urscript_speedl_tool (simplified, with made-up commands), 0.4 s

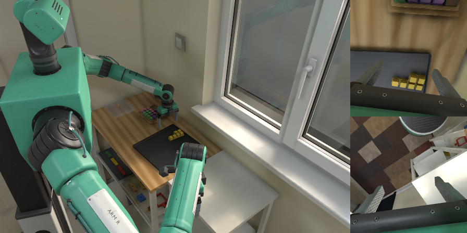R 53 835 638, 0 100 0, -25 0 97, 110. L -44 1063 1355, 0 100 0, 84 0 54, 104. Base. Camera 1129, 0 60 80, 100 0 0

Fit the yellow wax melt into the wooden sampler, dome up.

right: speedl(in_tool([0.000, 0.000, 0.000, 0.00, 0.00, 0.00]), a=5)
right: rq_move(0)
left: speedl(in_tool([-0.150, 0.017, 0.012, 0.00, 0.01, 0.08]), a=5)
left: rq_move(13)
set_base([0.000, 0.000, 0.000])
